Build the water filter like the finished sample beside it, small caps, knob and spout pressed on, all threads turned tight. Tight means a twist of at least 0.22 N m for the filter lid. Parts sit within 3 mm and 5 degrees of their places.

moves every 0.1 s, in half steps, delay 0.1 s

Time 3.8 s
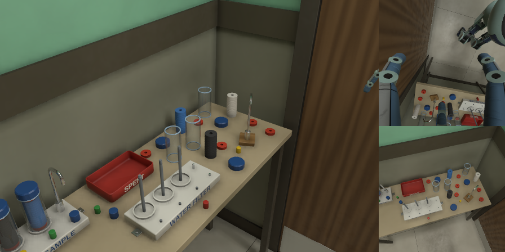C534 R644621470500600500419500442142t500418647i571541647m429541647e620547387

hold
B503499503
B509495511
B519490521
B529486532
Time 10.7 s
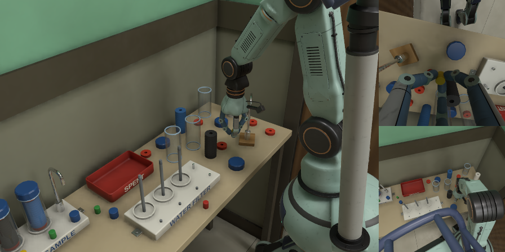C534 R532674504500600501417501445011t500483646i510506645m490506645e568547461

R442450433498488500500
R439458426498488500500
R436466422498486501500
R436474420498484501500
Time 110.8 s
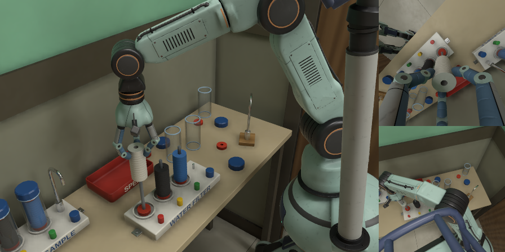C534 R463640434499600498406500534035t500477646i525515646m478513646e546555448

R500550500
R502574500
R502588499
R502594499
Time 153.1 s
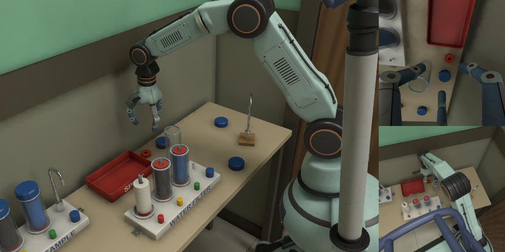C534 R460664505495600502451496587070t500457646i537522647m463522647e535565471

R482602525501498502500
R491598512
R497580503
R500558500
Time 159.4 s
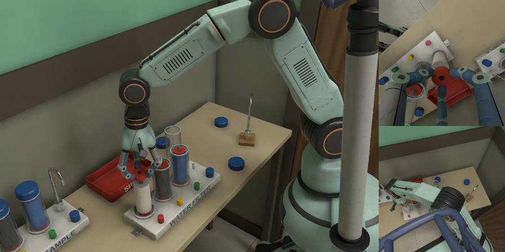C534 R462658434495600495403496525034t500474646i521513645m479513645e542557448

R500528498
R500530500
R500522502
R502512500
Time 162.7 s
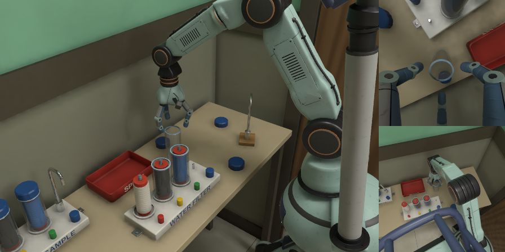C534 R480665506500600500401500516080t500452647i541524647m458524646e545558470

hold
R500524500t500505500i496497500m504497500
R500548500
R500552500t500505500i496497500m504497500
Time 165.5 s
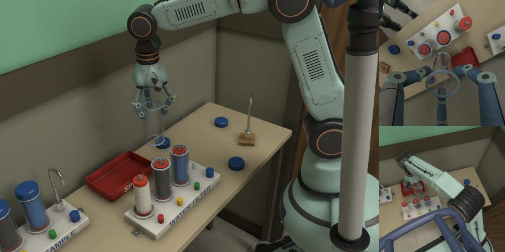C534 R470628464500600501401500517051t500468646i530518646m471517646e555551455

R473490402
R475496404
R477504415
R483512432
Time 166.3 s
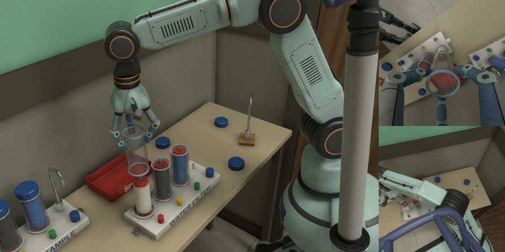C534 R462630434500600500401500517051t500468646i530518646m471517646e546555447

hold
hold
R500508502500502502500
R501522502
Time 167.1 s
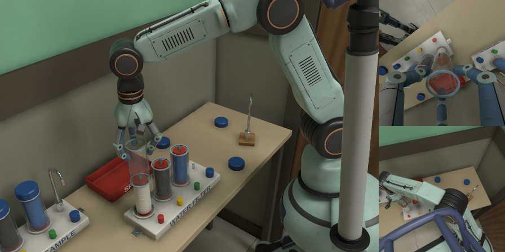C534 R462641434500600500402500518051t500468646i530518646m471517646e545555447

R502594499
R502590499
R502572500
R500550500
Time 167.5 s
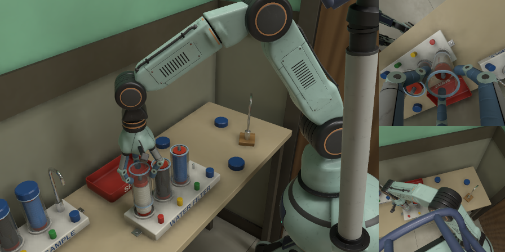C534 R463661434500600500402500518051t500468646i530518646m471517646e539559447

R500526500
R500508500
hold
hold
R500502500
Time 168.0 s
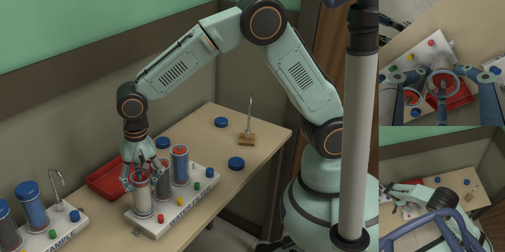C534 R462666434500600500402500518051t500468646i530518646m471517646e537560446

R498506501
R498508501
R498508500
R500508500
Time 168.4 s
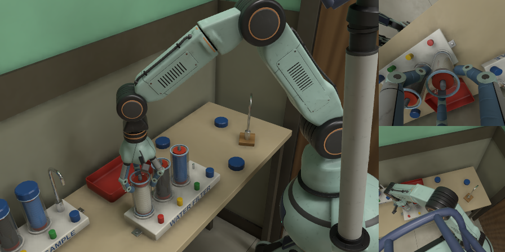C534 R462667434500600500402500518051t500468646i530518646m471517646e536561446

R500508500
R500506500
R500506500
hold
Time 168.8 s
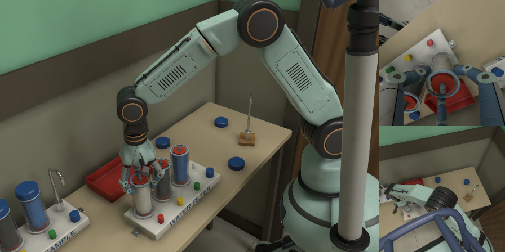C534 R462669434500600500402500518051t500468646i530518646m471517646e535561446

hold
Rt500511497i486490495m514492496
Rt500504499i495496499m505497499
Rt500499500i501501500m499501500
Rt500497500i503502500m497502500
R500498500t500495500i504502500m496502500
R500492500t500491500i507503500m493504500
R500474500i505502500m495503500
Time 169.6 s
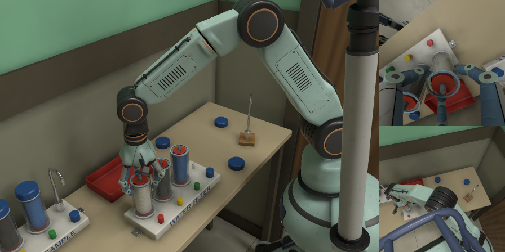C534 R462669434500600500402500518060t500463646i534520646m467519646e535561446

R500458500i503501500
R500442500
R500430500
R500434500
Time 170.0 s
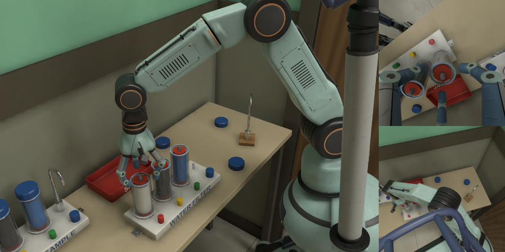C534 R462658434499600500402499518070t500457646i537521646m463521646e539559447

R498448500
R498474500
R500492500
hold
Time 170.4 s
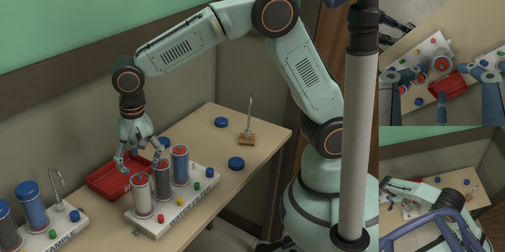C534 R462649434500600500402500518070t500457646i537521646m463522646e542557447

R500500500
B499501500
B494505500
B485513500
B475521500
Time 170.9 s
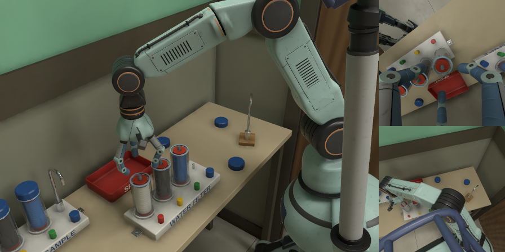C534 R463649433500600500402500518070t500457646i537521646m463522646e543557446

B470525500
B472524500
B479518500
B490509500
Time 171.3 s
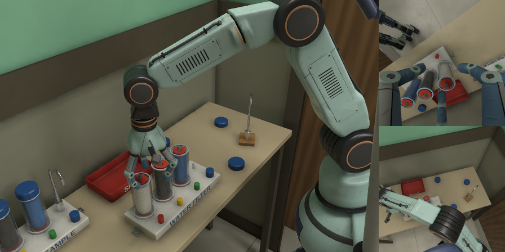C534 R472649418499600500402499518070t500457646i537521646m463522646e551557433

hold
hold
hold
hold
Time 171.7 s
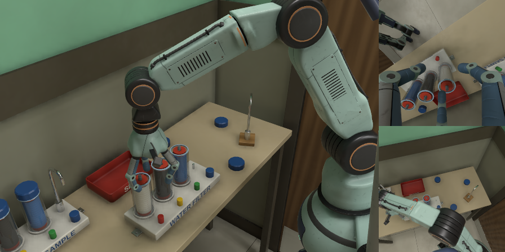C534 R472649417500600500402500518070t500457646i537521646m463522646e553557430

hold
hold
hold
hold
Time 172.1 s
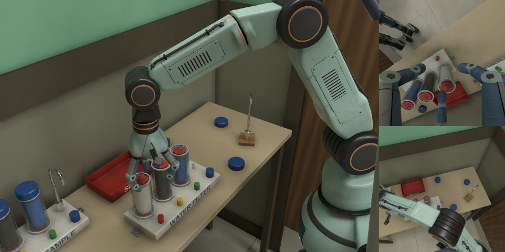C534 R472649417500600500402500518070t500457646i537521646m463522646e553557430

R516494518500494500500t500496500i503502500m496502500
R534488539500488500500t500495500i504503500m495502500
R552492561500482500500
R563500574500478500500
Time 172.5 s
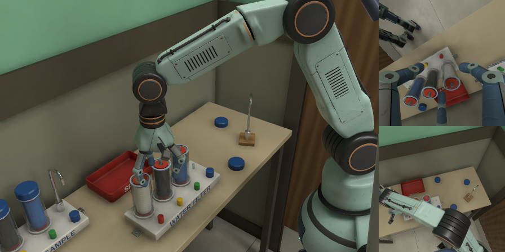C534 R477648423499600500401499511076t500453646i540523647m460523646e556555432

R567508581500476498500
R569512582500476498500
R569514582500476498500
R571518582502476500500
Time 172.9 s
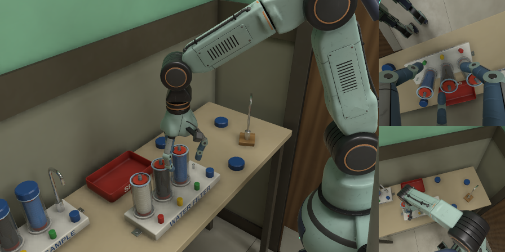C534 R492650440500600499400499493079t500452646i541524646m459523646e568549436

R569522582502476500500
R568524579502476499500
R568528579502476499500
R567530581500476498500
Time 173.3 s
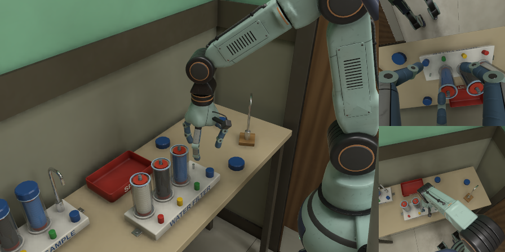C534 R507655458499600499403499475079t500452646i541524646m458523646e577547438

R568534579500476498500
R566538579502476499500
R564544576502476499500
R563550574502478499500
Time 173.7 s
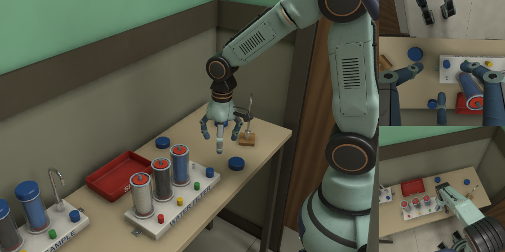C534 R521662475499600499409499458079t500452646i541524646m458523646e580546439

R558560569502480499500
R553570564502482499500
R542580551502484499500
R531584536502488499500
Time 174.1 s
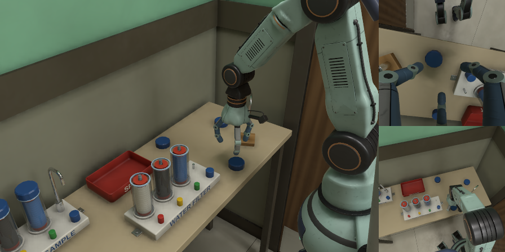C534 R534676489500600499416499445079t500452646i541524646m458523646e575548446

R516574518
R504556507
R500530500
R500508498500500500500
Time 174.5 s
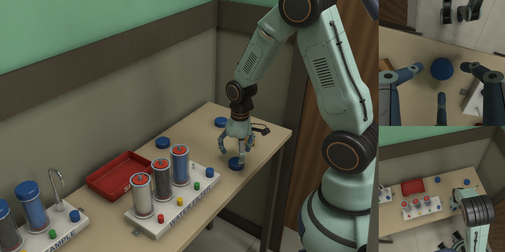C534 R537690493500600500418500442079t500452646i541524646m458523646e566554457

hold
R500500500
hold
hold
R498518501t500505500i496497500m504498500
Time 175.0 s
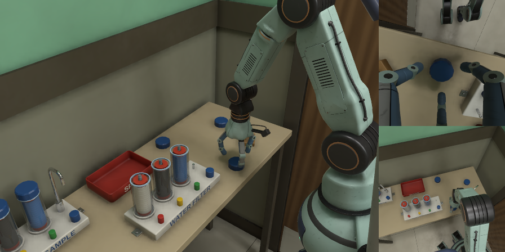C534 R537691493500600500418500442079t500452646i541524646m458523646e565554457

R497534503
R497538503i496497500m504498500
R500532502t500505500i496498500m504498500
R500518500i496498500m504498500
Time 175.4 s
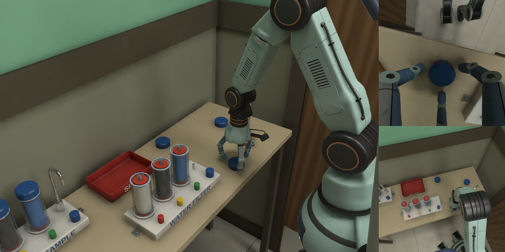C534 R536696493500600500418500442071t500457646i538522647m462522646e561557461

Rt500504500i496498500m504498500
Rt500504500i496498500m504498500
Rt500504500i496498500m504498500
Rt500504500i496498500m504498500
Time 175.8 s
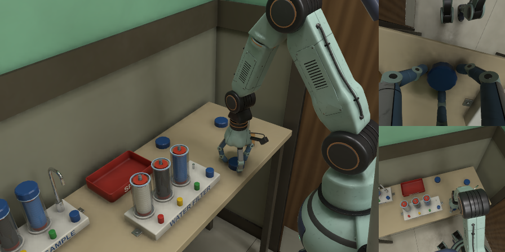C534 R536699493500600500418500442062t500461646i534519647m466520646e560559462

Rt500504500i496498500m504498500
Rt500504500i496498500m504498500
Rt500499500i500499500m504498500
Rt500502500i496498499
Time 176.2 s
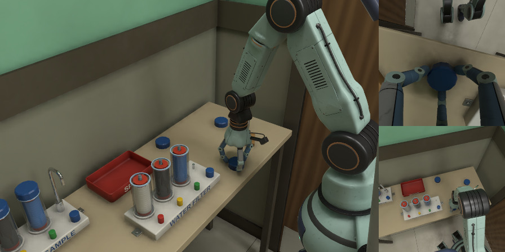C534 R536699493500600500418500442054t500465646i531518647m470518647e560559462

Rt500507498i490494497m509495497
Rt500514496i483491494m514492495
Rt500514496i483490494m516491494
Ri484491494
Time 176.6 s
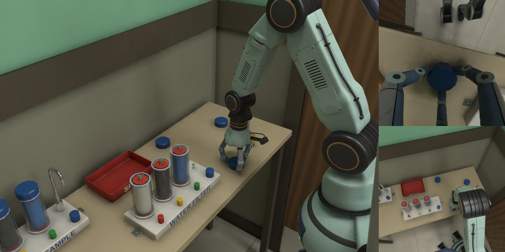C534 R536699493500600500418500442050t500467646i529517646m471517646e560559462

Rt500512496m515491494
R500484500
R500460500
R493432496500494500500
R482412490500486500500
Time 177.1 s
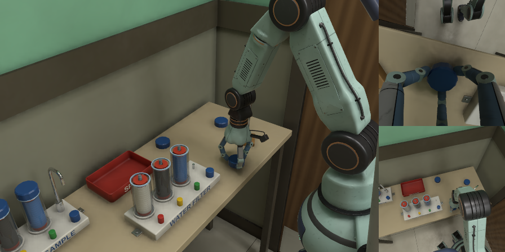C534 R536695493500600500418500442050t500467646i528517646m471517646e562557460

R469406483500478500500
R458412478500470500500
R452424477500466500500
R451436474498464500500
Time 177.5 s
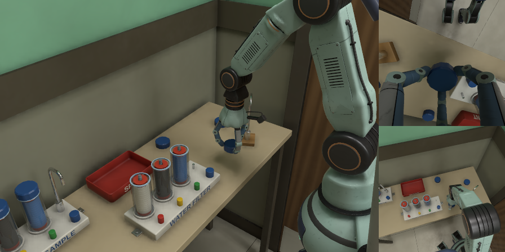C534 R529673489500600501431500428050t500467646i528517646m471517646e574549446

R451448474498464500500
R449452474500464500500
R449458474500464500500
R449464474498464500500
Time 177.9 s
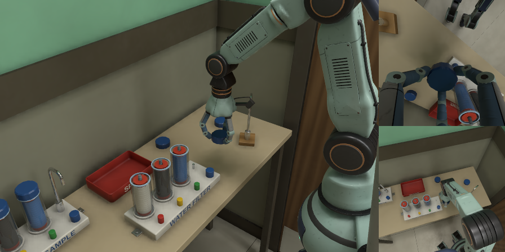C534 R519663484500600501450501413050t500467646i528517646m471517646e575548443

R449468474498464501500
R451472472500464502500
R451474472500464500500
R451476474500464500500
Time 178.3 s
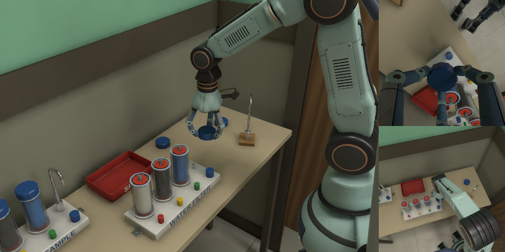C534 R508655478500600500476500403050t500467646i528517646m471517646e574548442

R451480474500464500500
R451486474498464500500
R451492472498464500500
R452498475500466502500
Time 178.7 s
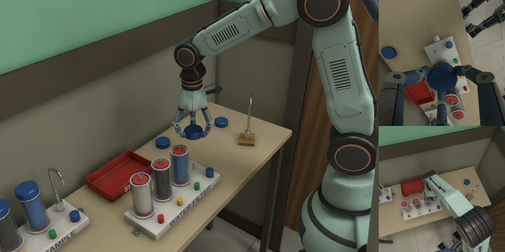C534 R498651472501600500503500400050t500467646i528517646m471517646e569550443

R460510478500472502500
R473520485500480502500
R485520493500488500500
R495510497
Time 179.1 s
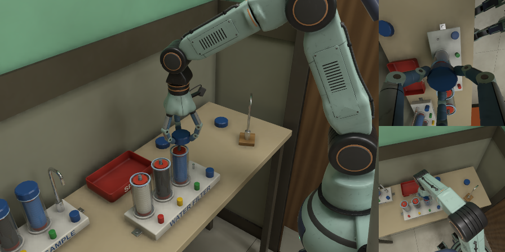C534 R489653468500600500524500403050t500467646i528517646m471517646e563552443

hold
R500498500500500502500
hold
hold
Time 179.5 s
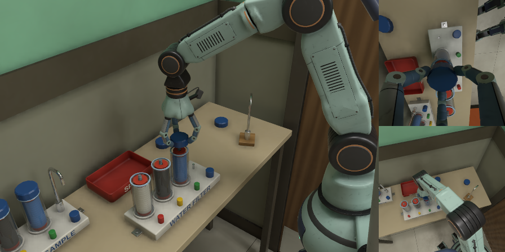C534 R488654467500600500526500404050t500467646i528517646m471517646e562553443

R500504500
R497510497
R497514497
R498514500
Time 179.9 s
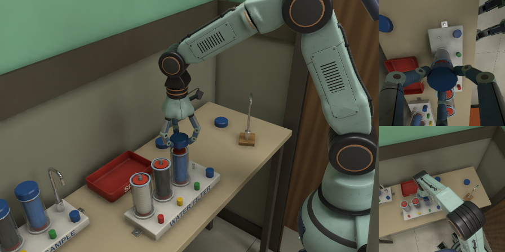C534 R488655467500600500526500404050t500467646i528517646m471517646e562553444

R500512500
R500514500
R500512500
hold
